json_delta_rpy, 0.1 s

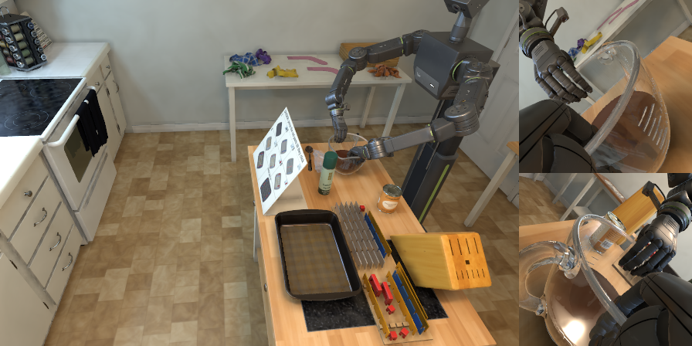R 526 72 1014, 2 15 -99, -8 99 15, 0, tips 13 36 104, 17 48 105, 4 49 106, -10 52 102, -23 55 91. L 513 252 1013, 4 -15 -99, -7 99 -15, 0, tips 13 -33 104, 18 -44 105, 5 -45 105, -10 -49 102, -23 -52 92. Base. Camera 1143 1304 1894, -14 -75 -64, -99 16 3

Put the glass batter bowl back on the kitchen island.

{"right": {"position": {"x": 0.3, "y": 0.1, "z": 3.9}, "grip": 0.01}, "left": {"position": {"x": 0.4, "y": 0.1, "z": 4.3}}}
